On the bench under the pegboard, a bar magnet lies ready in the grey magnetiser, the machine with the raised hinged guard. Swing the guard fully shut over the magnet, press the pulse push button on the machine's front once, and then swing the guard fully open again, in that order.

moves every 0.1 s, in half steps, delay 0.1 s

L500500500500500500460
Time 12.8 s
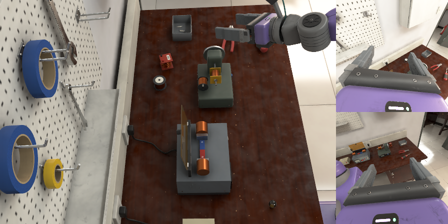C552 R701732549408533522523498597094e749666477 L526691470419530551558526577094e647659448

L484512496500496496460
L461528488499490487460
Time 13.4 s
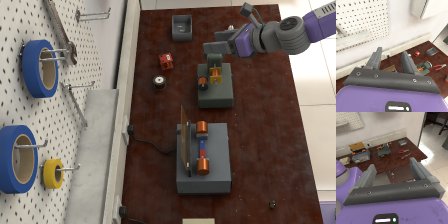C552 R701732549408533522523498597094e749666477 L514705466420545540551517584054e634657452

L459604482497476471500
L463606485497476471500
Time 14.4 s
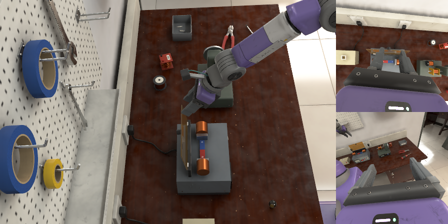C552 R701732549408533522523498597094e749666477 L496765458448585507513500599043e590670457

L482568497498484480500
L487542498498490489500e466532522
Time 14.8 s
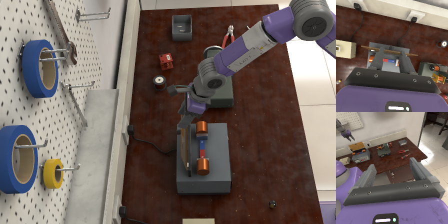C552 R700732549408533522523498597094e749666477 L492778458459591501502500600043e577680461

hold
hold
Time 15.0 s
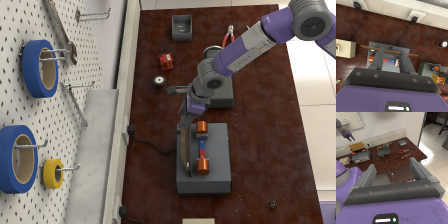C552 R701732549408533522523498597094e749666477 L492778458459591501502500600043e576681462

L497506499
L481524499
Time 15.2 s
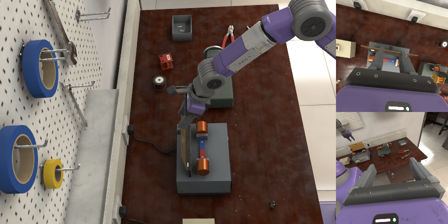C552 R701732549408533522523498597094e749666477 L492778458459591501502500600043e576681462

L467546499500502500500e462542515
L464558498e459552522
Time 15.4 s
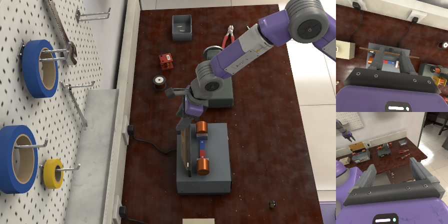C552 R701732549408533522523498597094e749666477 L489782458459591501502500600043e574683462

L470558501e464550518
L484544500
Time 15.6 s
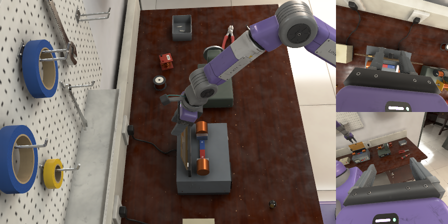C552 R700732549408533522523498597094e749666477 L485789457460592501503500600043e570689464

L498528501
L511512498
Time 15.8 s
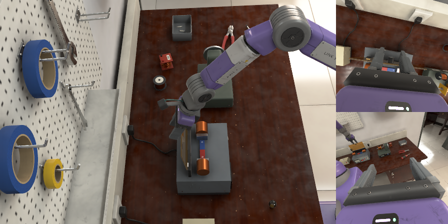C552 R701732549408533522523498597094e749666477 L484793457460591501503500600043e567693465

L521502500500500500473
L523498500
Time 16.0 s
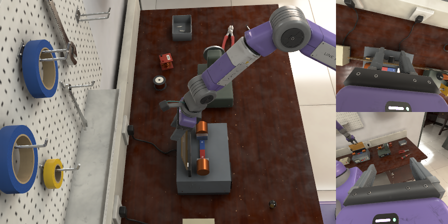C552 R701732549408533522523498597094e749666477 L486794457459591501502500600043e567693465

L519498501
hold
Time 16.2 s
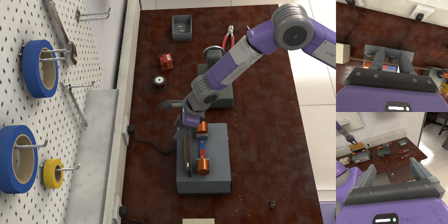C552 R701732549408533522523498597094e749666477 L488794457459591501502500600033e568691465

hold
hold
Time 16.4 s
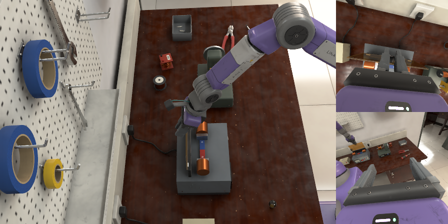C552 R701732549408533522523498597094e749666477 L489793458459591501503500600018e568691465

hold
L499502498500500500497
hold
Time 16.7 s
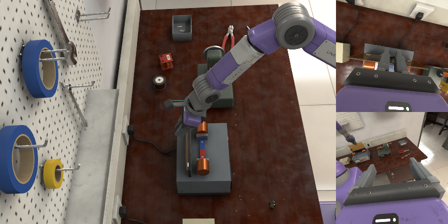C552 R701732549408533522523498597094e749666477 L489793458460591501503500600018e568691465

hold
L517502497
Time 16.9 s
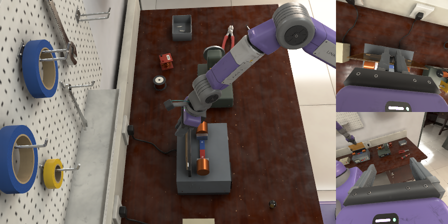C552 R701732549408533522523498597094e749666477 L489793458460591501503500600018e568691465

L535502496
L558512496499500498500
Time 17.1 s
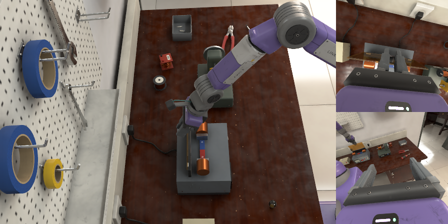C552 R700732549408533522523498597094e749666477 L491793458459591501503500600018e569690464

L571524495500500496500
L570540496499500494507
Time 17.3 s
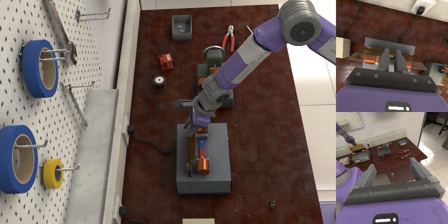C552 R701732549408533522523498597094e749666477 L498794457459591501502500600018e571686463

L558548496500500496500
L542550496
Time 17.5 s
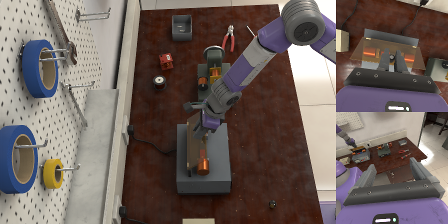C552 R701732549408533522523498597094e749666477 L505799457461592500502500600018e573685462

L526544497501502497500
L517532497
